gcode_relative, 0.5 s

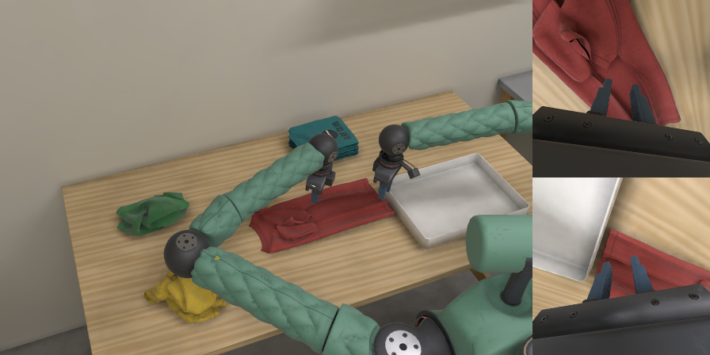R 647 -56 98, 0 0 -100, -61 80 0, 30. L 717 140 88, 11 -2 -99, 72 -69 9, 30. Base. Camera -450 739 1389, 68 -25 -68, -35 -94 -1

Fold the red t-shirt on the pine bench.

T1 G91 G1 X-7.9 Y-1.2 Z-7.2 A-0.2 B0.1 C-17.9 S30.0
T2 G91 G1 X30.7 Y-72.0 Z2.7 A1.3 B5.6 C-15.7 S29.6
